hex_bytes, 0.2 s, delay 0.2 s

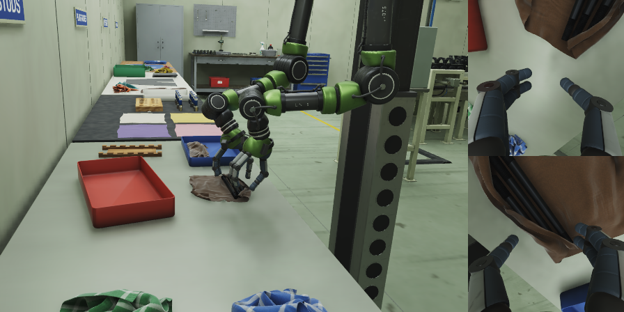R 13 457 1330, 1 100 -6, -95 3 31, 90, tips 0 -54 146, 12 53 147, -12 52 147. L 47 421 1132, -31 94 -15, 84 34 43, 45, tips 0 32 146, 12 -30 146, -12 -30 147. Base. Camera 1316, 1 29 96, 100 -4 0

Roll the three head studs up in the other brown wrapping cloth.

7C079C7FC80080080049E800800800800800800800800800800800800800800800A46800800800800800800800800800800800800
